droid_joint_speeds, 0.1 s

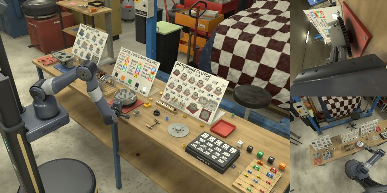R joints 60 66 89 88 87 -65, 470 -264 68, 86 51 -7, -6 -4 -100, 6. Torso joints 528. Base. Camera -510 -1438 1099, 60 58 -55, 70 -72 0

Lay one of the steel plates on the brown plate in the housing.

[0.06, -0.34, 0.16, -0.06, 0.04, 0.19, 0.91, 0.000, 0.000, 0.000, 0.00]
